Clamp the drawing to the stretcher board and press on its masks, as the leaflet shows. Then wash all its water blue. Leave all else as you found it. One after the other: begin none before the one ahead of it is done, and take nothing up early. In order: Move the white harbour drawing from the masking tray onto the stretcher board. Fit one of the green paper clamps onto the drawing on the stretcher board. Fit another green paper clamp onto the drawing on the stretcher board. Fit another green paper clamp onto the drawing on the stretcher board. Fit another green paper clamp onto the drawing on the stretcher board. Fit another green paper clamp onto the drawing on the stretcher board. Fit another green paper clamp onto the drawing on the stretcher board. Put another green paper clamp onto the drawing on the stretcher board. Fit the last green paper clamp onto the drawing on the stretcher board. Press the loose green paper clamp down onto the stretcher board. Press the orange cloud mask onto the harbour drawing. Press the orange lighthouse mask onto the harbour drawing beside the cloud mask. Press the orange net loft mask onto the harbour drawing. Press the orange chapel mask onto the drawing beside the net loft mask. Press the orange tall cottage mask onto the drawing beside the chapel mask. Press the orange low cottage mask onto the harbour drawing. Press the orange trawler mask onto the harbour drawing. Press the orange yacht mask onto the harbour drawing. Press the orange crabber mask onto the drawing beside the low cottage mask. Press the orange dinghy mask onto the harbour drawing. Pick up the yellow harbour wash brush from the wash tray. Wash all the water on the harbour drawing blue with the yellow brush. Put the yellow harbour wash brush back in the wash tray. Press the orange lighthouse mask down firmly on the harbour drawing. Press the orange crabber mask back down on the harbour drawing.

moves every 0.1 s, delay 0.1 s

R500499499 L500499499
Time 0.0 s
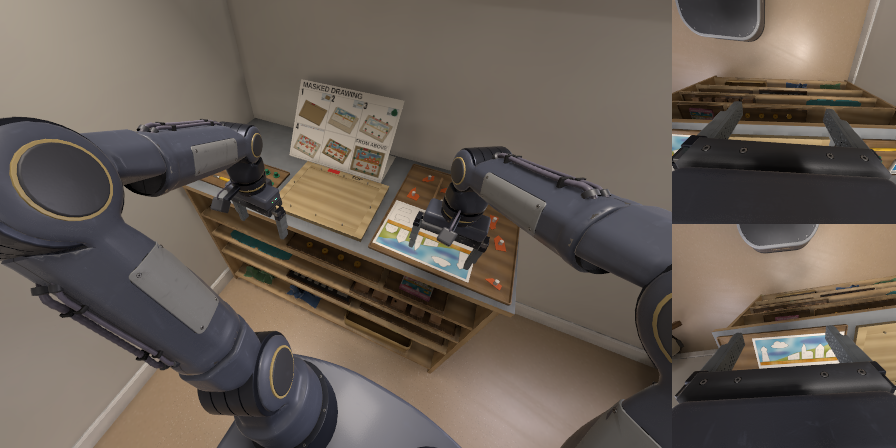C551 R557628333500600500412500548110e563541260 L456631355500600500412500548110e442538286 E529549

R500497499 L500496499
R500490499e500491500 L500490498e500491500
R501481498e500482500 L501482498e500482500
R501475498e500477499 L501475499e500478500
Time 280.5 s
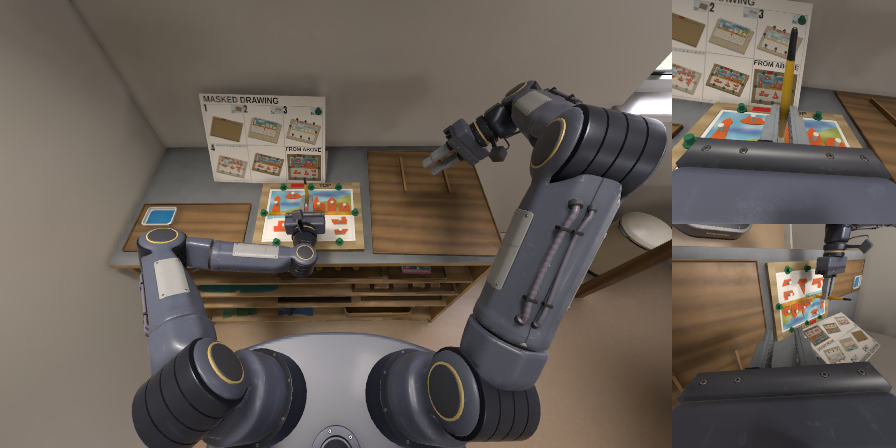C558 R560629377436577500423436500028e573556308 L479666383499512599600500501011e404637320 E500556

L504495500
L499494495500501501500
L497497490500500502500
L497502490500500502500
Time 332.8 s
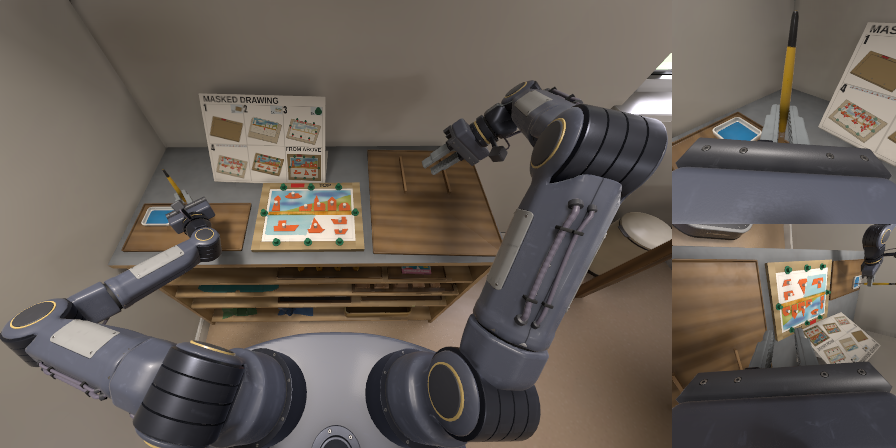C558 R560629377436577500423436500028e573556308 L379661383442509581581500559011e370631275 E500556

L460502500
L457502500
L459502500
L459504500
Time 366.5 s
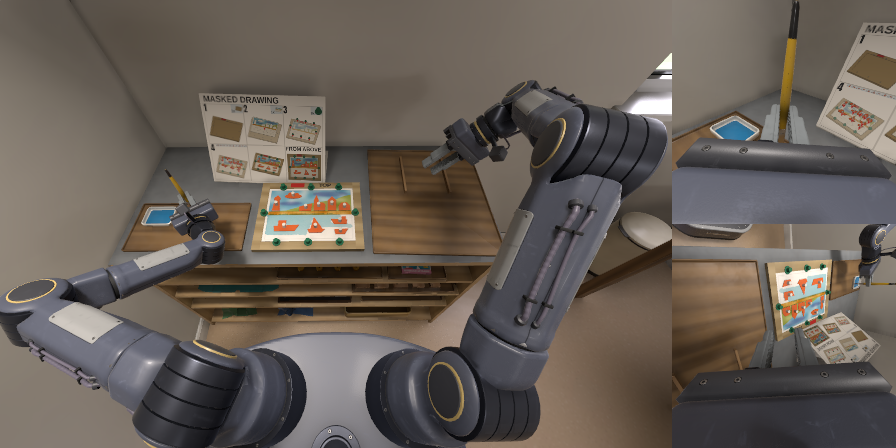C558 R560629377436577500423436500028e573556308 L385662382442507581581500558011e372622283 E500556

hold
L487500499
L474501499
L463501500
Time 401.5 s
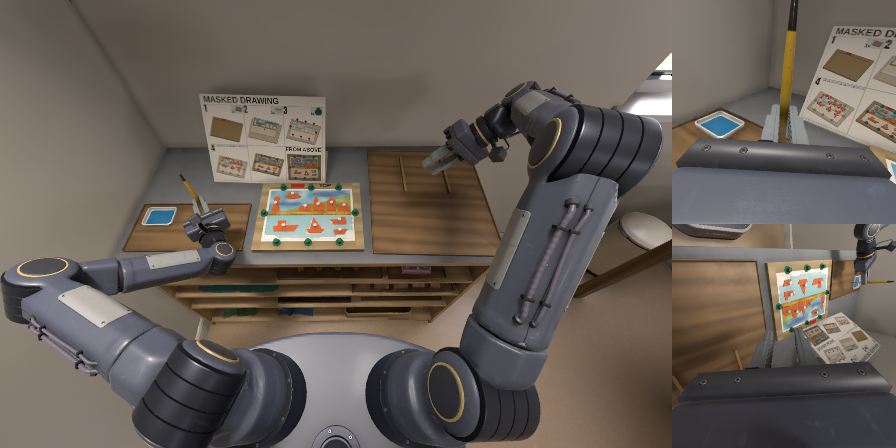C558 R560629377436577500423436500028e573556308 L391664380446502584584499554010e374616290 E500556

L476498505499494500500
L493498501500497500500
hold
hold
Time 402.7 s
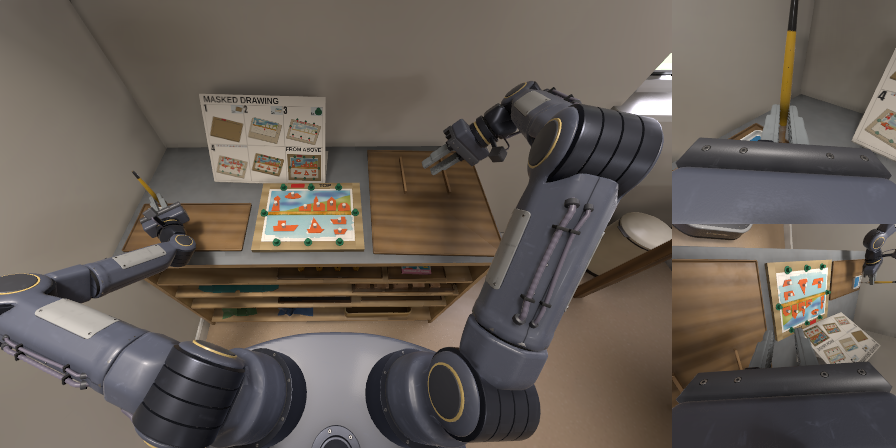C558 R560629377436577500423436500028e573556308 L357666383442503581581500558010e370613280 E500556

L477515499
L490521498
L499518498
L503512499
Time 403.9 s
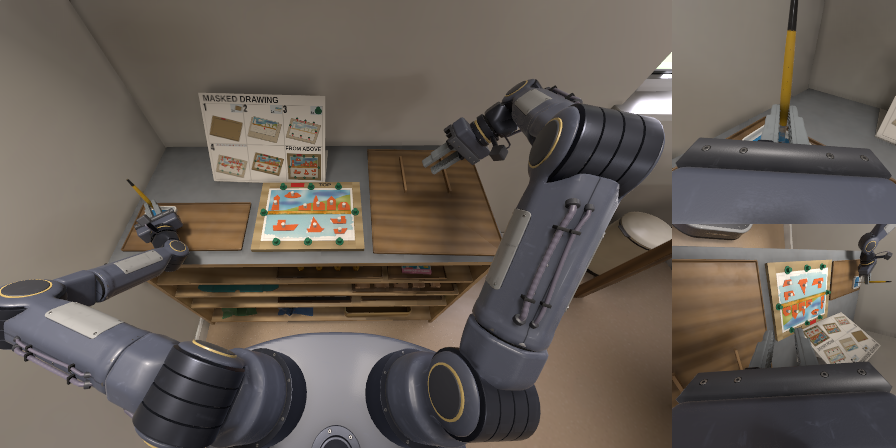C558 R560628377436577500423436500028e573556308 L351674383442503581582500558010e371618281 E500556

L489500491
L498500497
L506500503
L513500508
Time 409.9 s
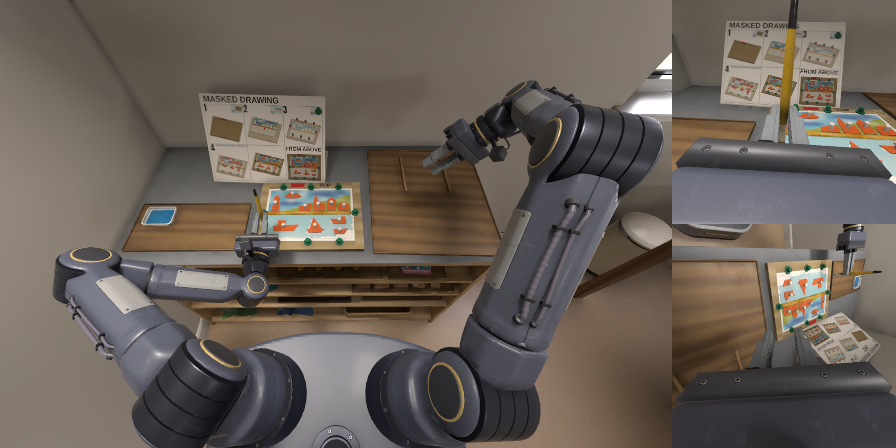C558 R560629377436577500423436500028e573556308 L448664365496503600600507504010e381625300 E500556

L511519497
L502514499
hold
hold
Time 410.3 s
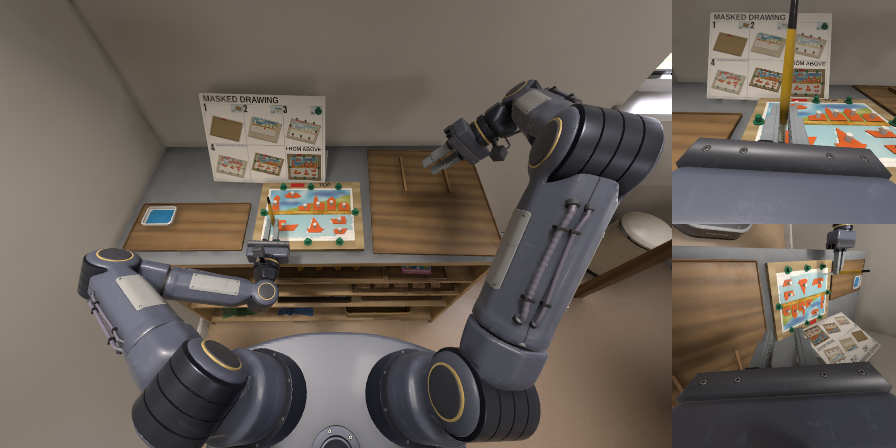C558 R560629377436577500423436500028e573556308 L453670364499503600600507501010e385632304 E500556

hold
hold
hold
L499499499
hold
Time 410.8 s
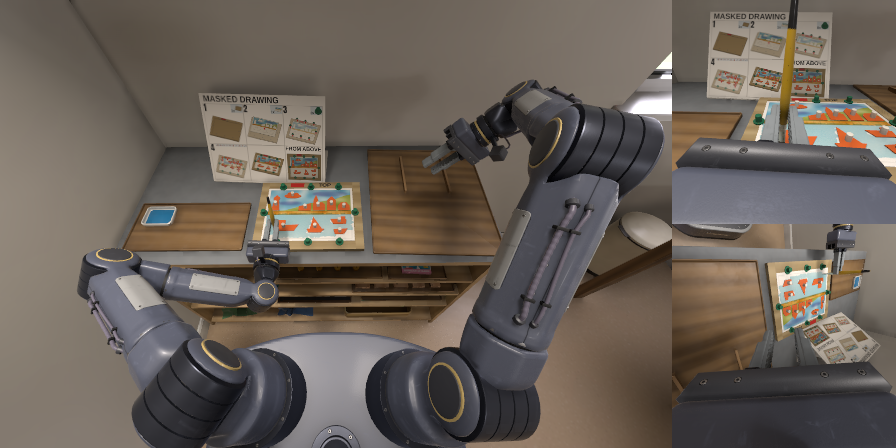C558 R560629377436577500423436500028e573556308 L453670364499503600600507501010e385632304 E500556

hold
hold
L499500499501500500500
L498501499502500500500
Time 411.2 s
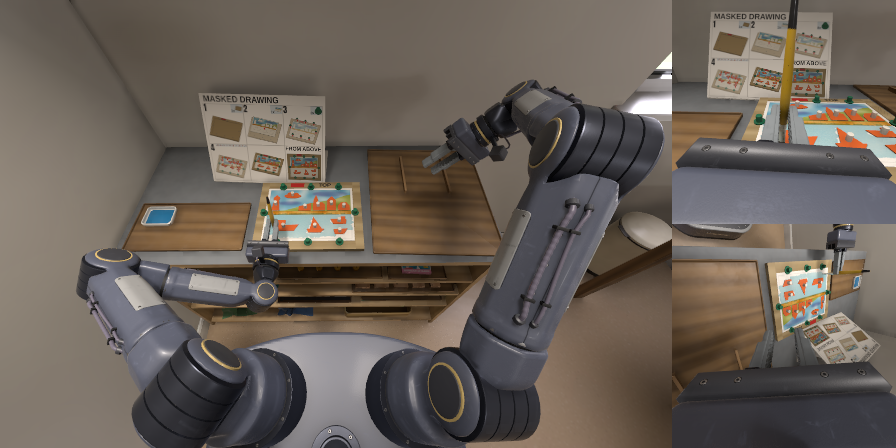C558 R560629377436577500423436500028e573556308 L453670364499502600600507501010e385632304 E500556

L498503498
L499504498
L497503498
L494501499
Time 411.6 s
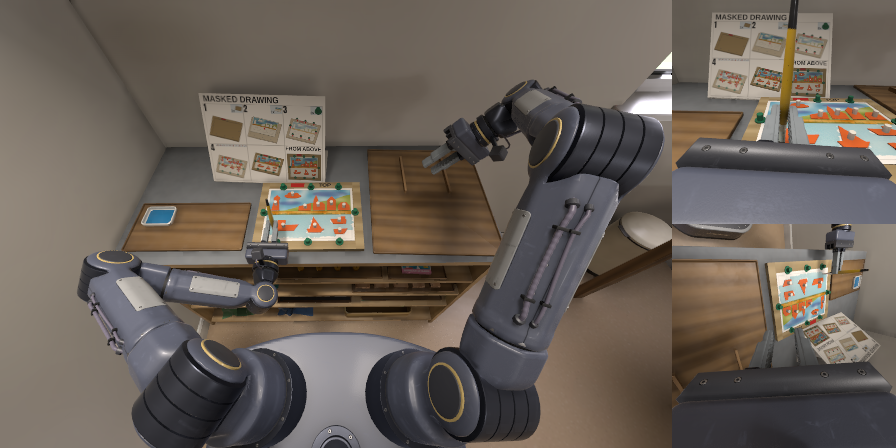C558 R560629377436577500423436500028e573556308 L452672364499501600600507501010e385633303 E500556

L490501499
L488501499
L488501499
L488501499499500500500
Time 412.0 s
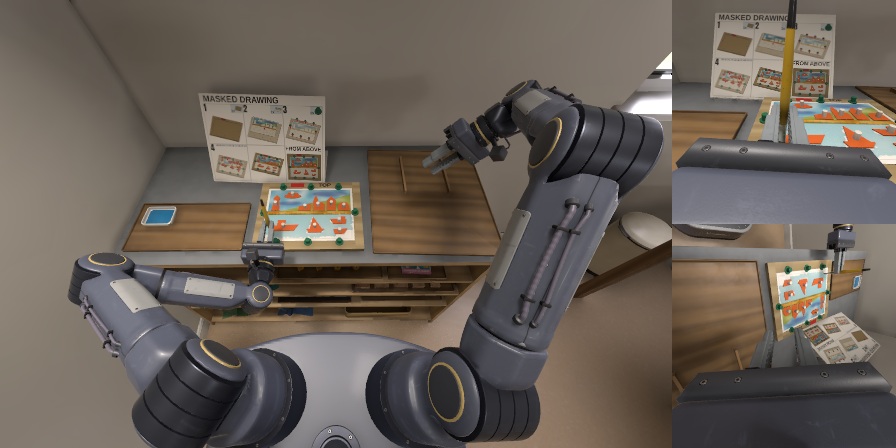C558 R560629377436577500423436500028e572556308 L448672364499500600600506501010e382631300 E500556

L488501499499500494500
L489500499500500489500
L492497500500499492500
L496494501
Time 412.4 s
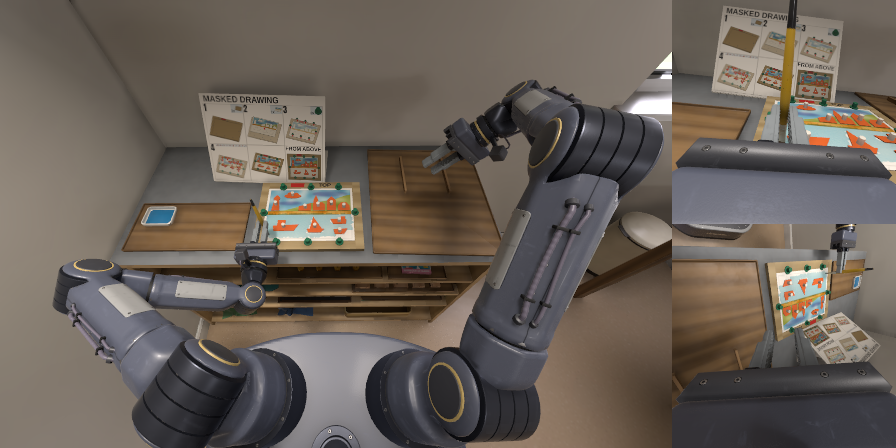C558 R560629377436577500423436500028e573556308 L444672364499501600600496501010e379630296 E500556

L498494497500500498500
L498497493
L499502492500500498500
L500506495
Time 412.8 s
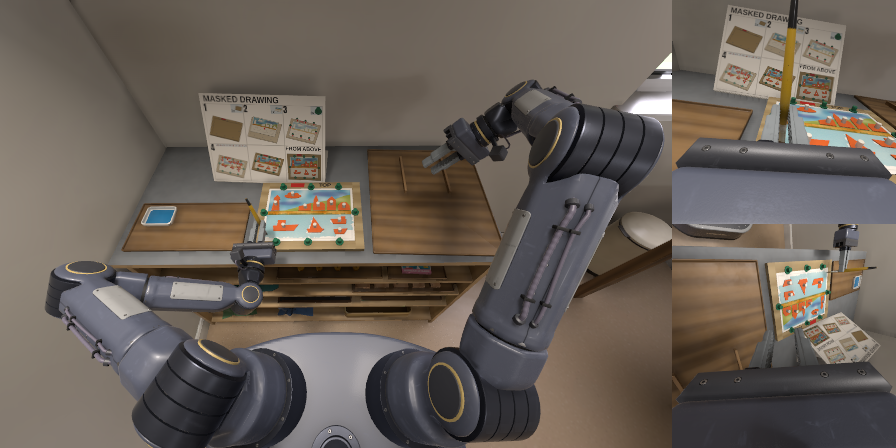C558 R560629377436577500423436500028e573556308 L443671362499501600600493501010e378629295 E500556

L503505498e503504504
L506501499
L512501499
L516501499
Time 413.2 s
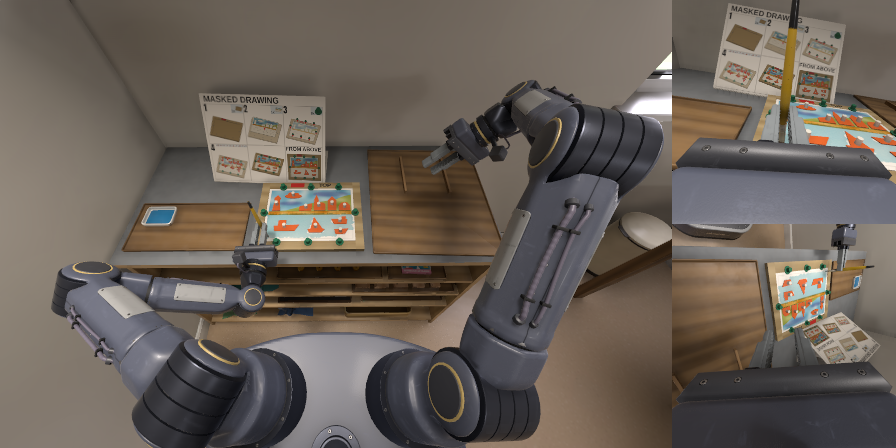C558 R560629377436577500423436500028e573556308 L446672362499501600600493502010e380631296 E500556

L518501499
L518501499
L518501499
L518501500
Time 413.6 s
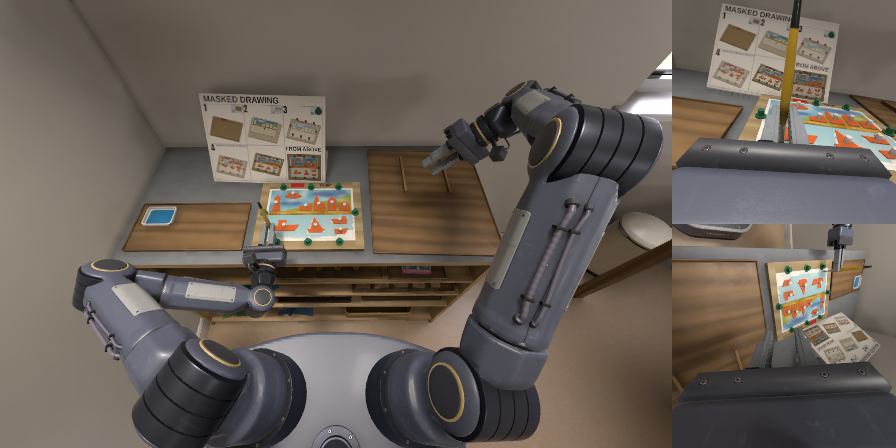C558 R560629377436577500423436500028e573556308 L451672362498501600600494502010e383635299 E500556

L517501500
L518501499
L518501499
L517501499
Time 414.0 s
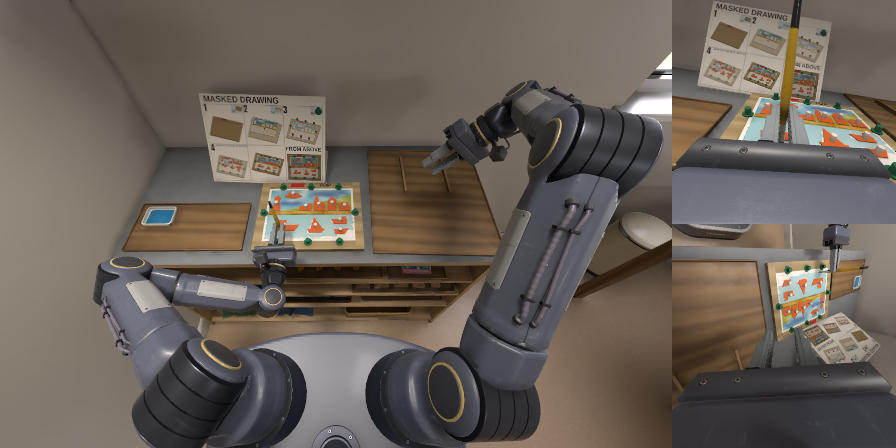C558 R560629377436577500423436500028e573556308 L458672362498501600600494502010e387640303 E500556

L517501499
L518501499
L518501499
L518501500
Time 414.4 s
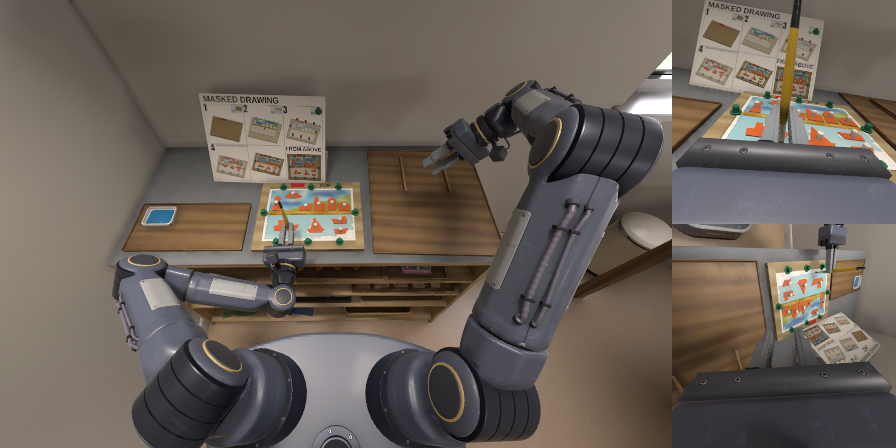C558 R560629377436577500423436500028e573556308 L465672362498501600600494502010e392644307 E500556

L517501500e514506510
L517501499
L517501499
L517501499500501501500
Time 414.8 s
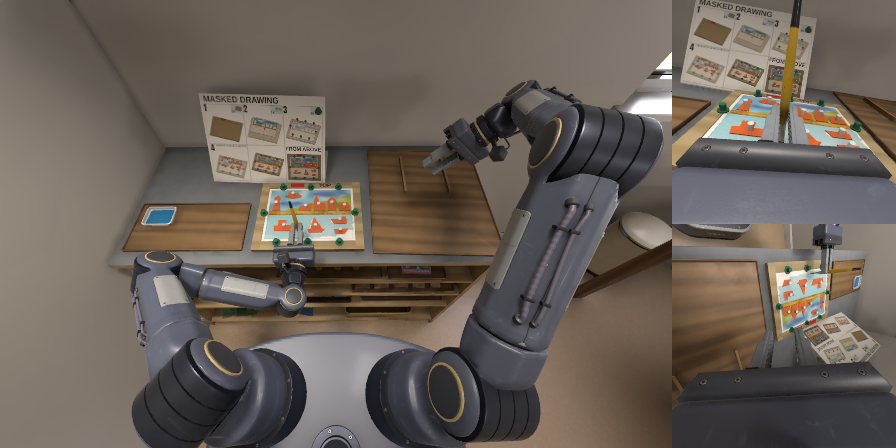C558 R560629377436577500423436500028e572556308 L473672362498501600600494502010e400649311 E500556

L515501499500501506500
L512500499499500511500
L507495501499500509500
L502488502
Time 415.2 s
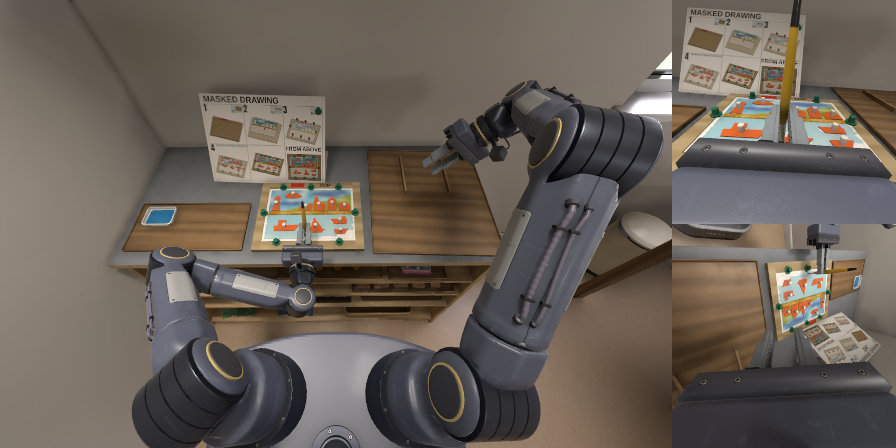C558 R560629377436577500423436500028e572556308 L477672362499501600600504501010e404649314 E500556

L496480500500500500500
L489477499500498500500
L471483504500494500500
L454493509501491499500e472484484
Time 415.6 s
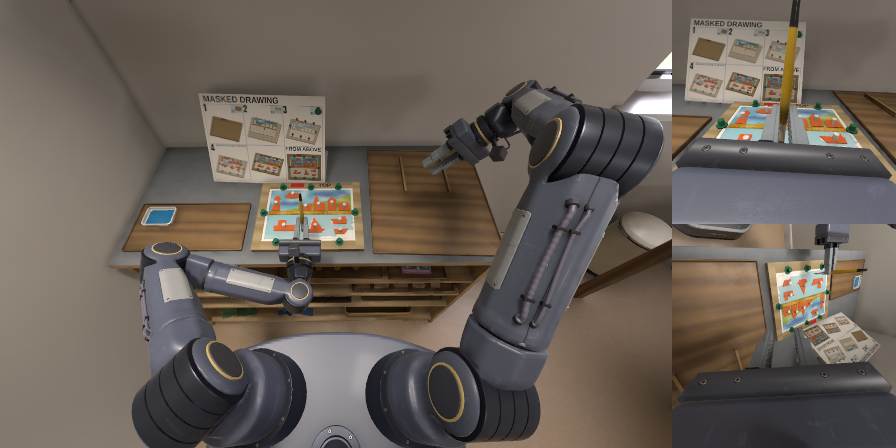C558 R560629377436576500424436500028e572556308 L474665363497502600600505503010e402645315 E500556

L445499510501490499500
L445500510501490499500
L444499511500489499500
L444499511500489499500
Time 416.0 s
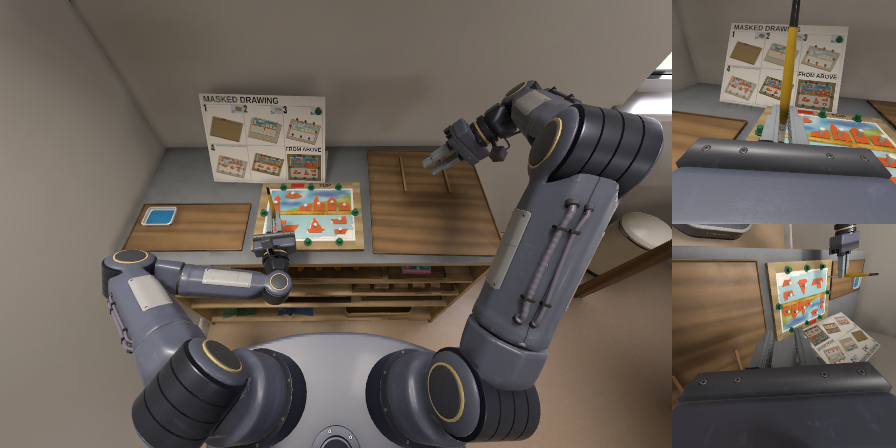C558 R560629377436577500423436500028e573556308 L452664368482501598598503518010e390639307 E500556

L445499511501489499500
L445499510501489500500
L445499510500490500500e484483481
L446499510500490499500
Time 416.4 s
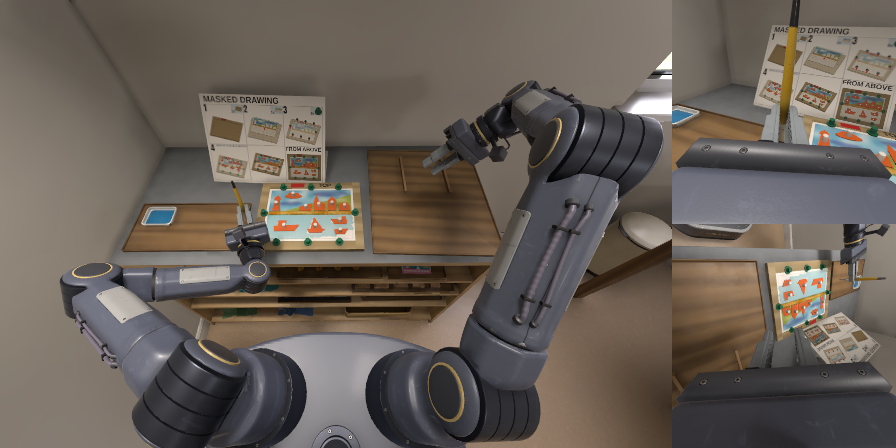C558 R560629377436577500423436500028e573556308 L425664374465501594594502534010e378631294 E500556

L445499511500489499500
L446499510500489499500
L446499510500490499500
L447499510501490499500
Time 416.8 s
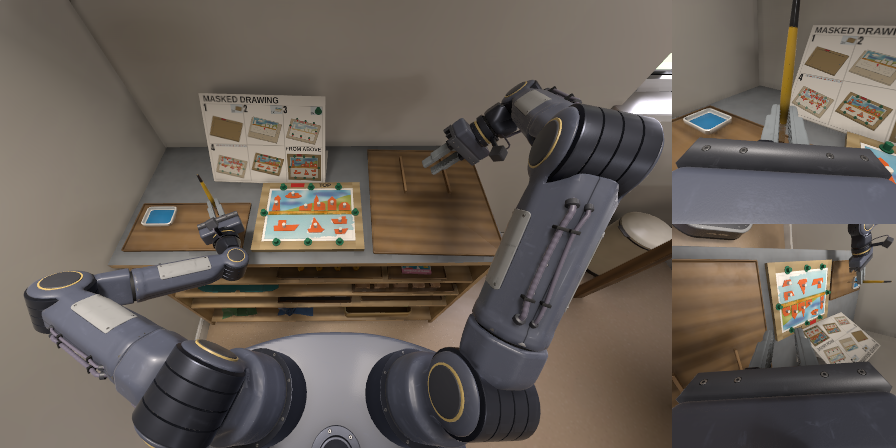C558 R560629377436577500423436500028e573556308 L404664378453501588588501547010e375627289 E500556

L451499509501491500500
L460499507500492500500
L477499503
hold
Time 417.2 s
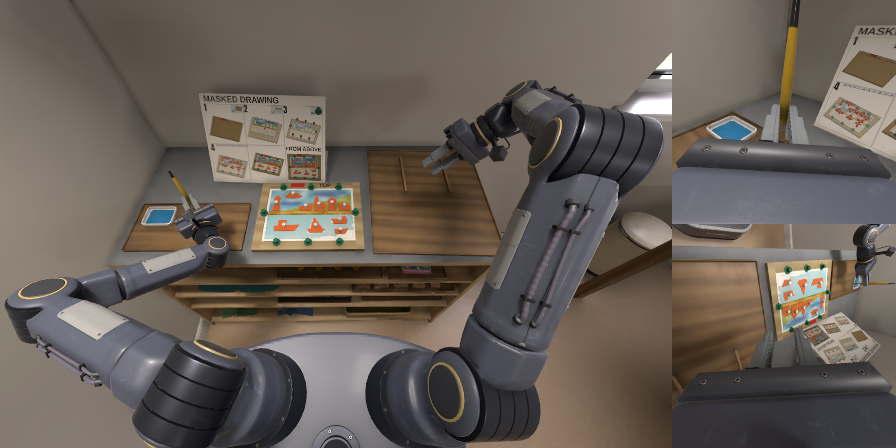C558 R560629377436577500423436500028e573556308 L385664382442501582582500558010e372624284 E500556

L500499499
hold
hold
hold
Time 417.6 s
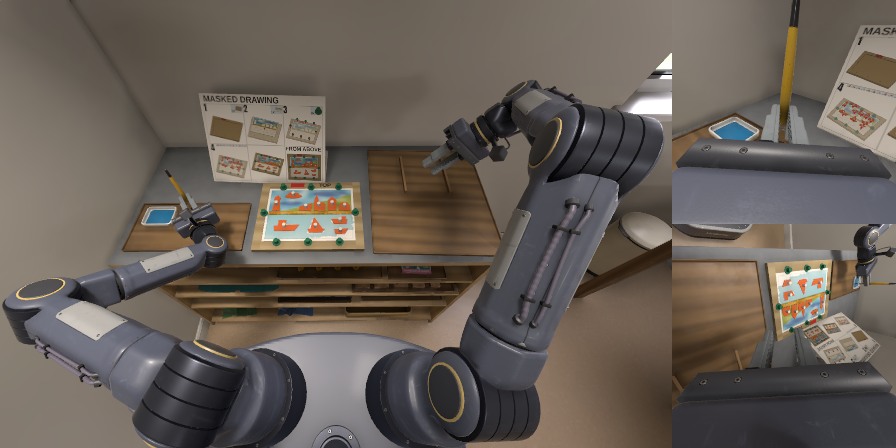C558 R560629377436577500423436500028e573556308 L384664382442501581582500558010e372624284 E500556

L501499499
L502499499
hold
hold
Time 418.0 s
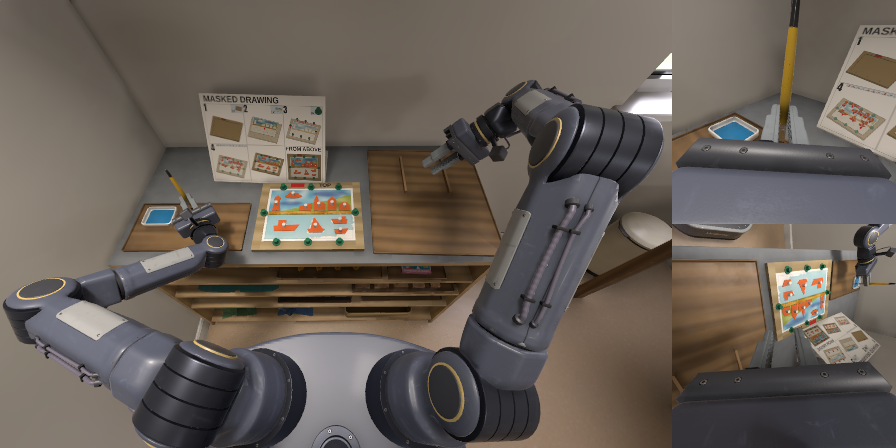C558 R560629377436577500423436500028e573556308 L385664382442501582582500558010e372624284 E500556

hold
L488500500
L474501500
L463502500
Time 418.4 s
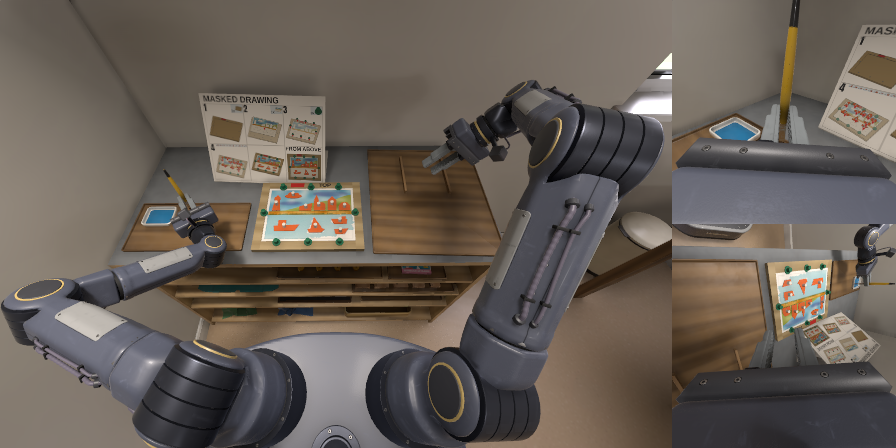C558 R560629377436577500423436500028e573556308 L379664382442501581581500558010e371624282 E500556

L459502500
L457502500
L458502500
L459504500
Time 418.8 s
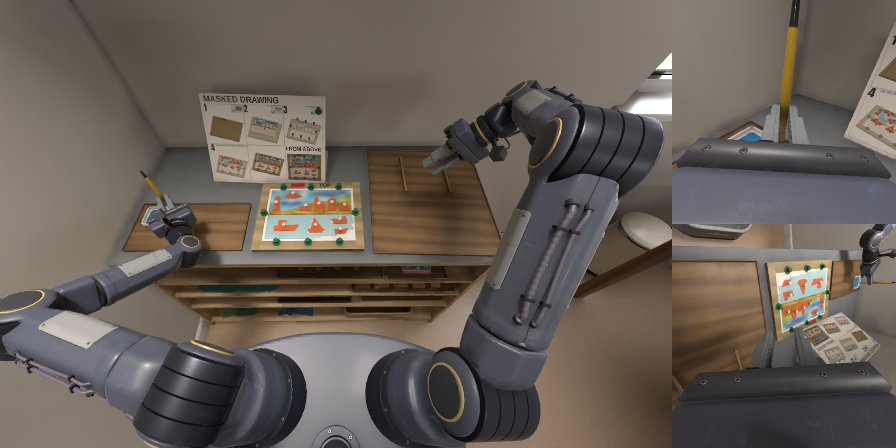C558 R560629377436577500423436500028e573556308 L364665383442501582582500558010e370621277 E500556

L463507500
L477514499
L490521499
L499519498e503512506
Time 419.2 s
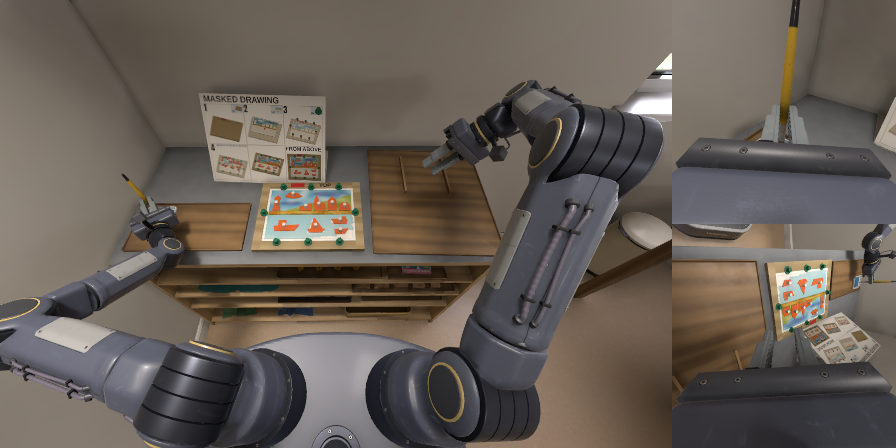C558 R560629377436577500423436500028e573556308 L351672383442501582582500558010e369624274 E500556

L503512498e502506504
L509504503
L513501507
L511500507500500499500
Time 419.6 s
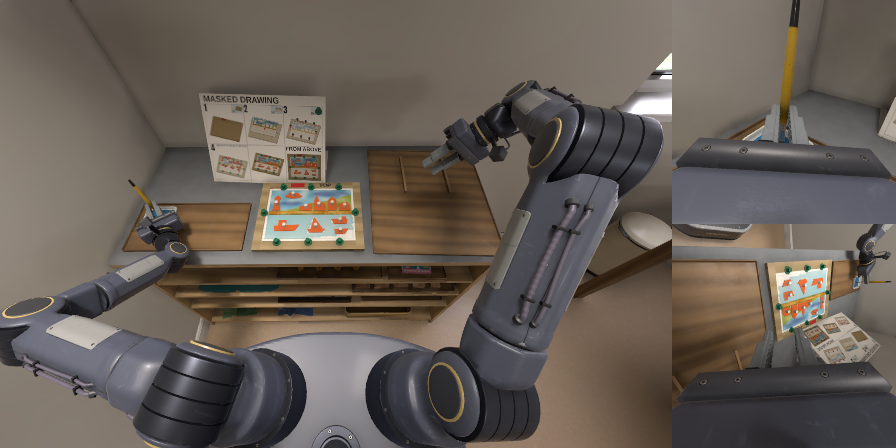C558 R560629377436577500423436500028e573556308 L353675385442500581581501558010e370627277 E500556

L504500502
L495500495
L488500489
L483500486
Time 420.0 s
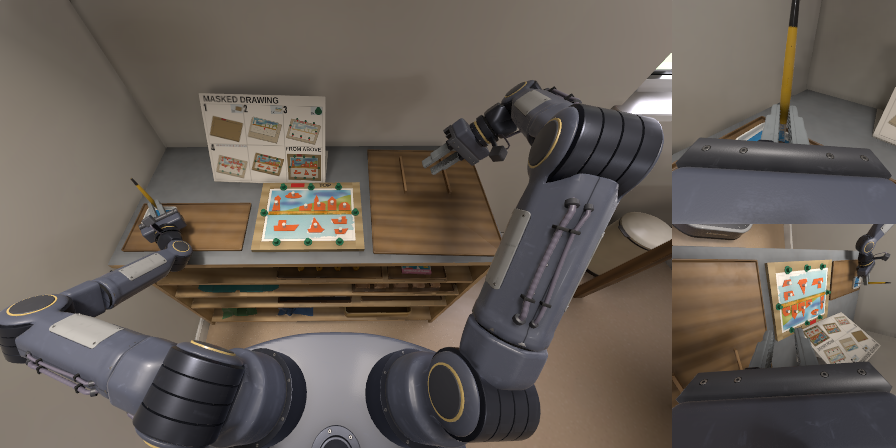C558 R560629377436577500423436500028e573556308 L353675384442501582582500558010e370627277 E500556

L484501487
L490500491
L497500497
L506500503
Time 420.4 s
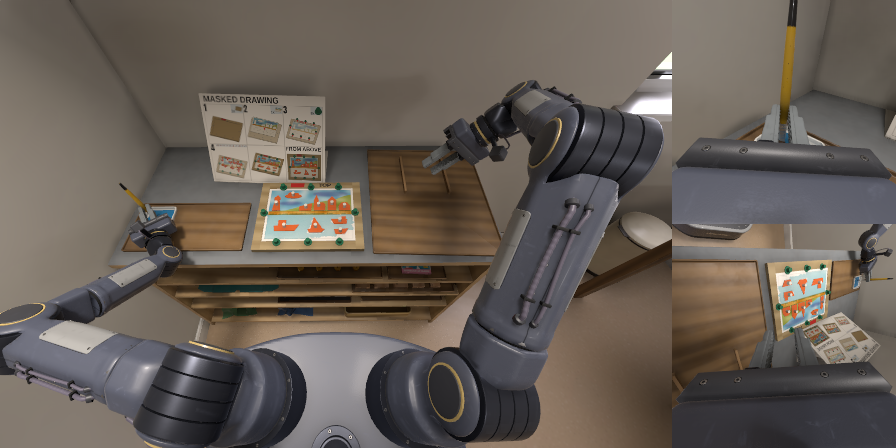C558 R560629377436577500423436500028e573556308 L348675381442501582582500558010e369625273 E500556

L513500508
L518500512
L518500511
L512500507
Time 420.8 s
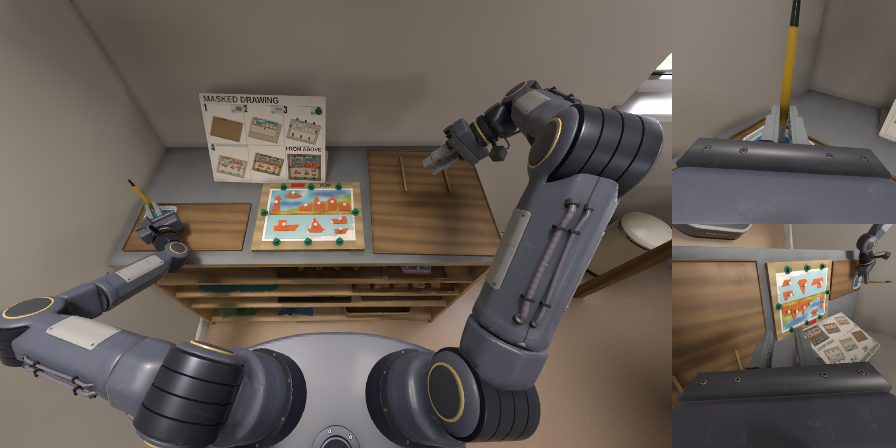C558 R560629377436577500423436500028e573556308 L353675385442501581581500558010e370627277 E500556

L504500501
L495500495
L488500490
L483500487
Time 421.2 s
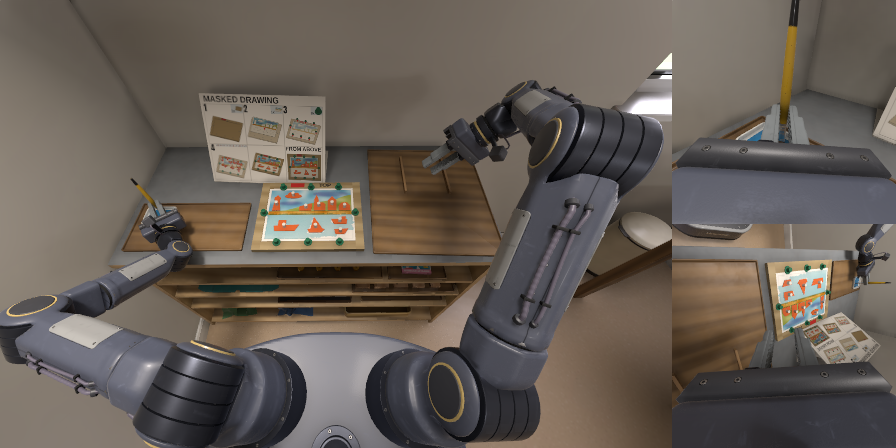C558 R560629377436577500423436500028e573556308 L352675384442500582582500558010e370627276 E500556

L483500487499499500500
L490500491
L497500497
L506500503
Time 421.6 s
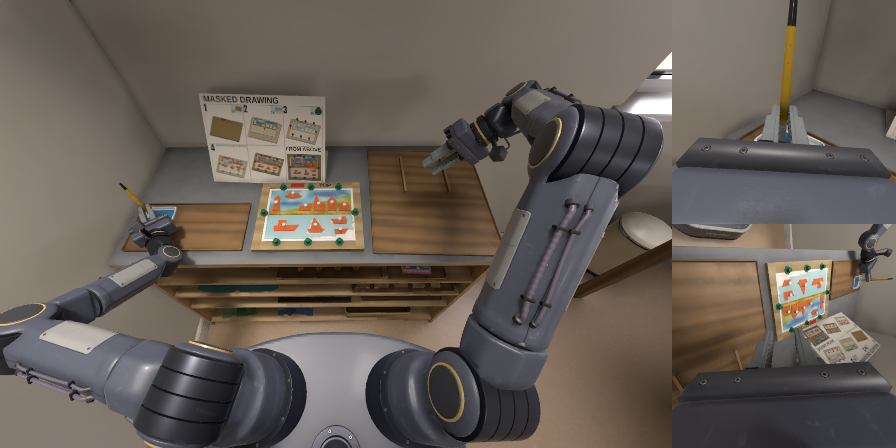C558 R560629377436577500423436500028e573556308 L348675381442501581581500558010e369626273 E500556

L513500508
L518500512
L517500512
L512500507
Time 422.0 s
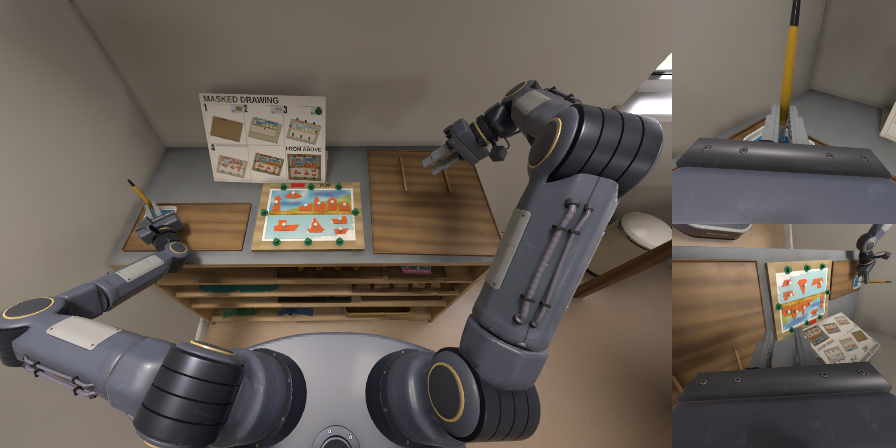C558 R560629377436577500423436500028e573556308 L352675384442501581581500558010e370627276 E500556

hold
L496500495
L489500490
L484500487
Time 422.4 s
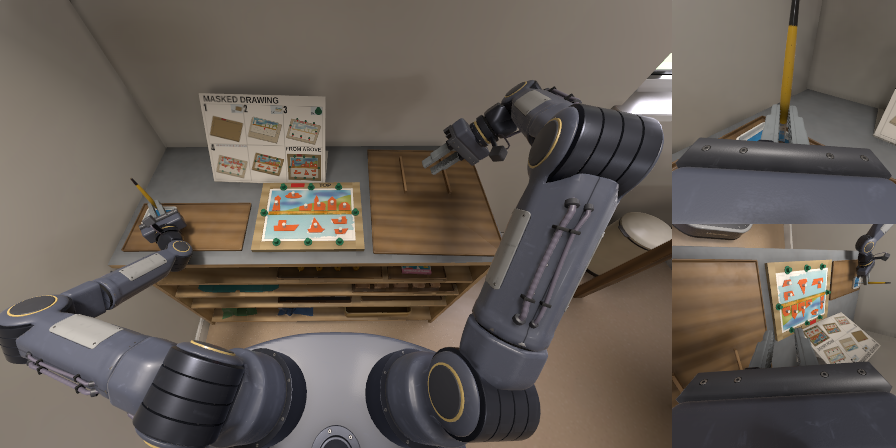C558 R560629377436577500423436500028e573556308 L352675384442501581581500558010e370627276 E500556

L484500487
L489500492
L496500497
L506500503
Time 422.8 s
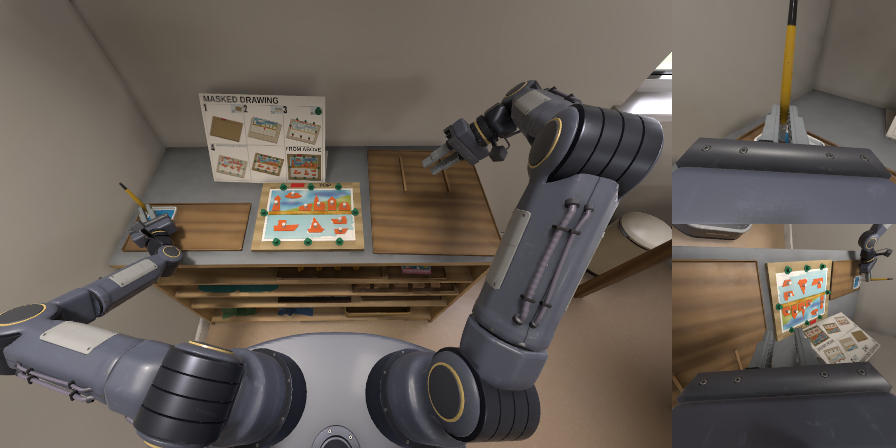C558 R560629377436577500423436500028e573556308 L348675381442501581581500558010e369626273 E500556

L513500508
L518500512
L518500512
L513500507
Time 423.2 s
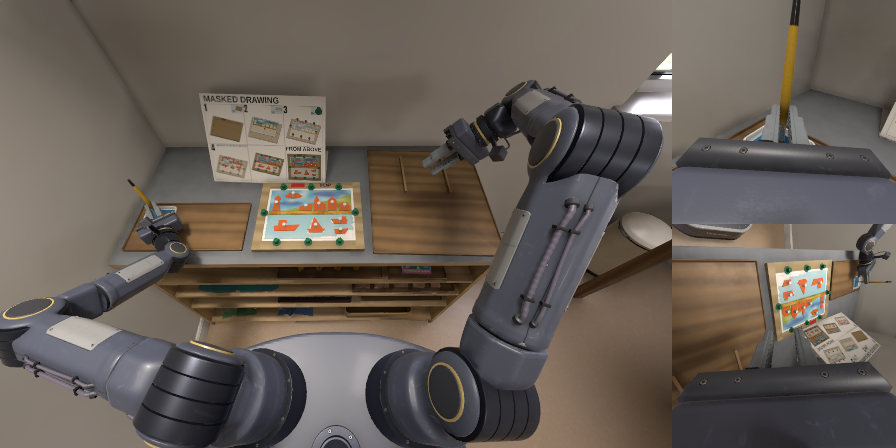C558 R560629377436577500423436500028e573556308 L353675385441501581581501559010e370627277 E500556

L505500502
L495500495
L489500491
L490500492
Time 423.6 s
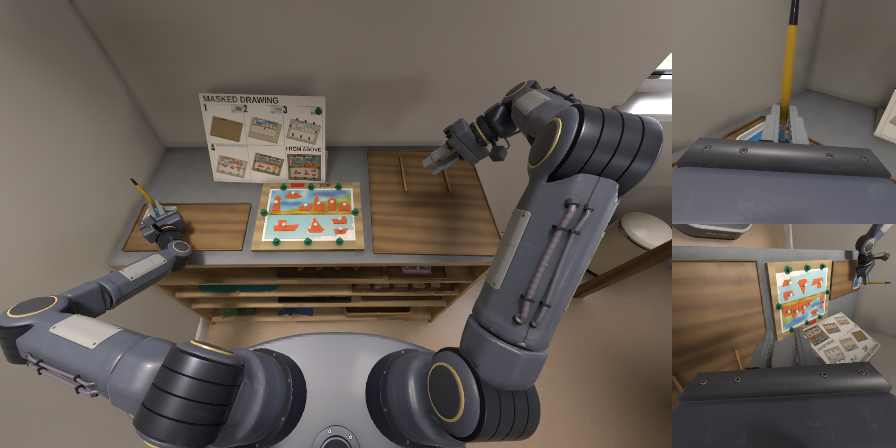C558 R560629377436577500423436500028e573556308 L352675384442501581581500558010e370627276 E500556

hold
hold
hold
L500487499
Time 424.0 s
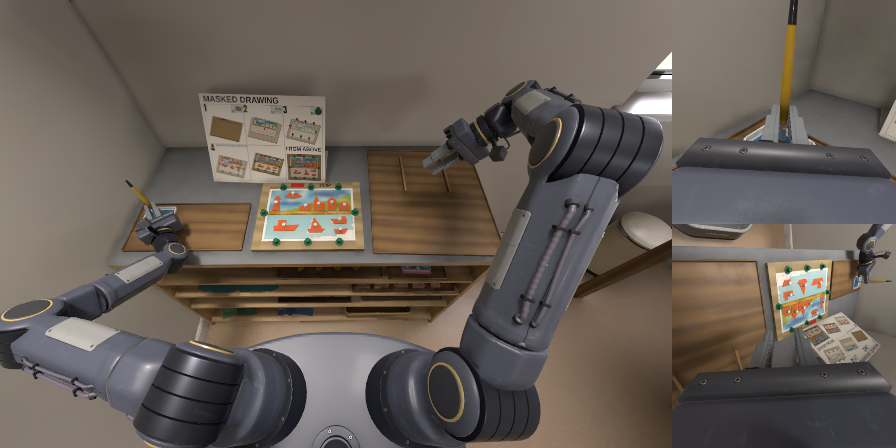C558 R560629377436577500423436500028e573556308 L351675383442501581581500558010e369627275 E500556

L502474498
L515470497500502500500
L530477495500504500500
L544487493501506500500
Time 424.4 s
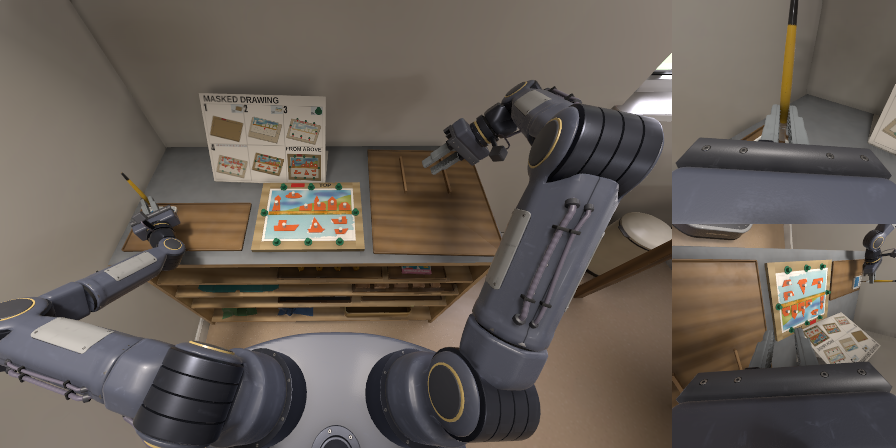C558 R560629377436577500423436500028e573556308 L357666382444502583583500556010e368619273 E500556

L552495492501507499500e500498501
L556499491501508499500e501503504
L557499491501508499500e502505507
L558499490501508499500
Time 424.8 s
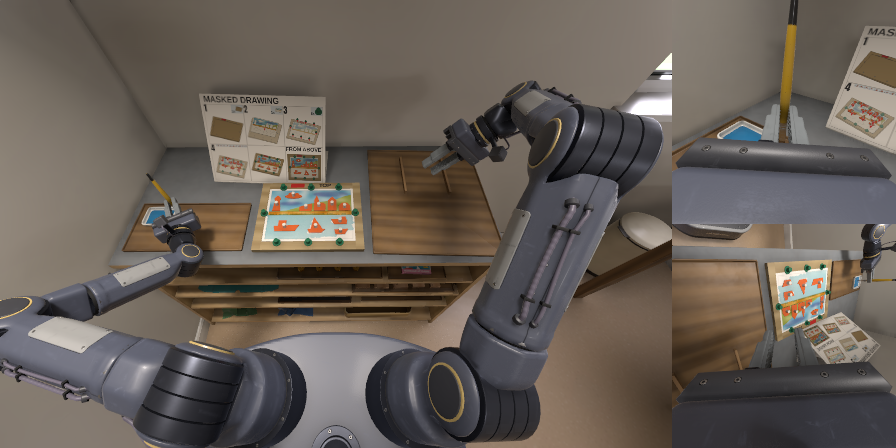C558 R560629377436577499423436500028e573556308 L380665378454502589589498547010e369620274 E500556

L557498491501508500500
L557499491500508500500
L558500491500508499500
L556499491501508499500
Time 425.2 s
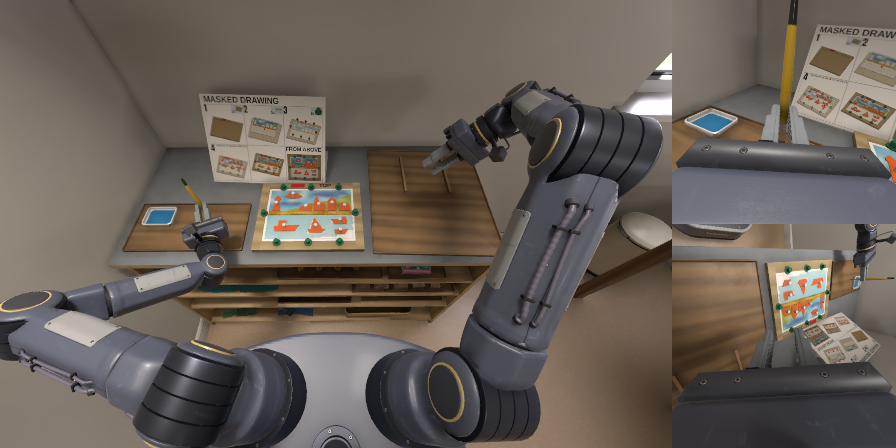C558 R560629377436577500423436500028e573556308 L404665374464502593593497536010e371625279 E500556

L556499491501508499500
L557499491501508499500
L558499491501508499500e516519527
L557499491500508499500e518518528
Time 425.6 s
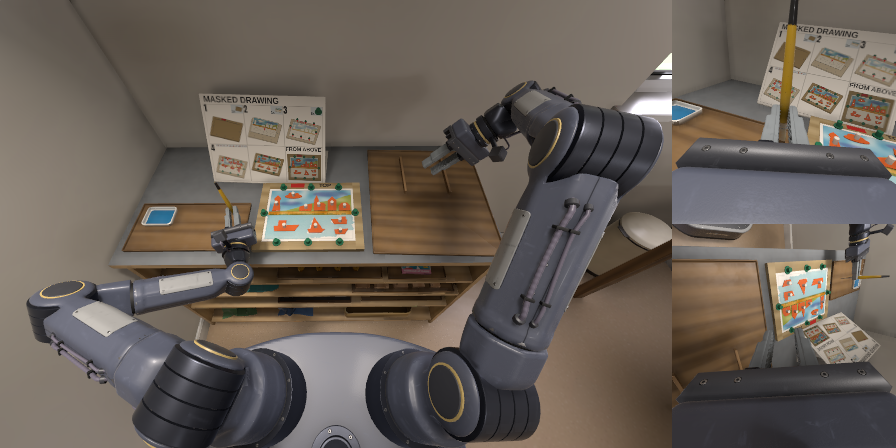C558 R560629377436577500423436500028e573556308 L428665371475502597597495525010e376633288 E500556

L557499490500508499500e521520528
L557499490500508499500e524522528
L557499491501508500500e528522529
L557500491501508500500e531521529
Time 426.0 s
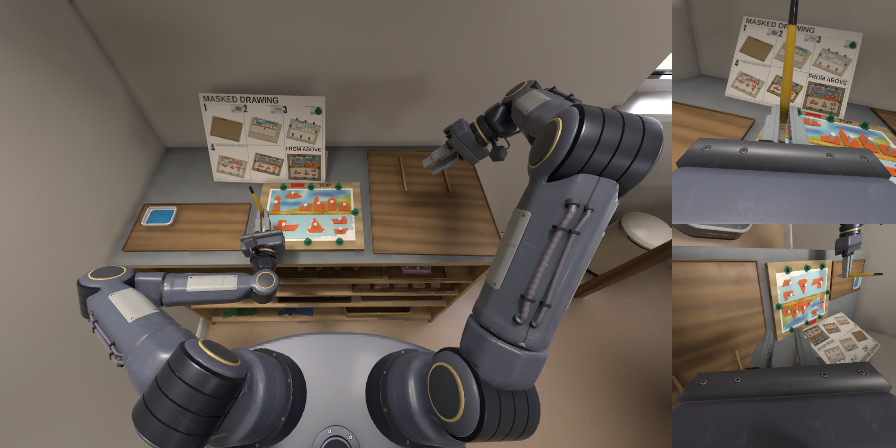C558 R560629377436577500423436500028e573556308 L453664367487502599599495513010e386642301 E500556

L555500491500508499500
L553501491500508499500
L547504492501507499500
L528513495501504499500
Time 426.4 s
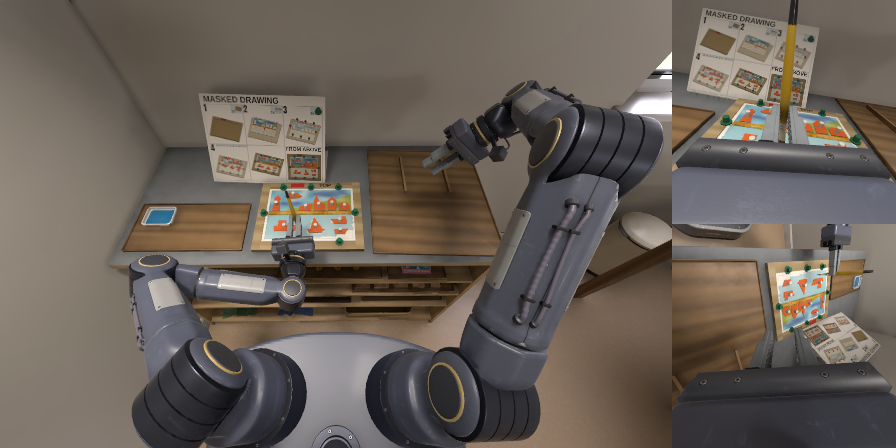C558 R560629377436577500423436500028e572556308 L475665363497501600600493503010e400650310 E500556

L512520497
L501515498
L499506499
hold
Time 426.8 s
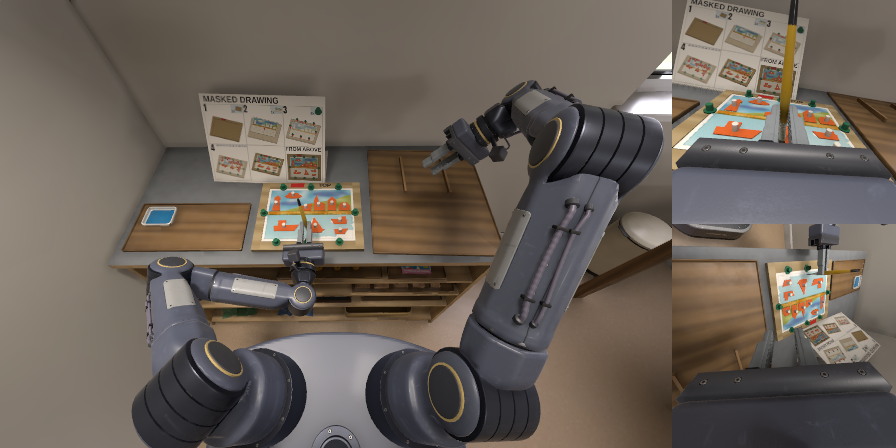C558 R560629377436577500423436500028e572556308 L478671363499501600600493501010e402654310 E500556

hold
hold
hold
L499499499
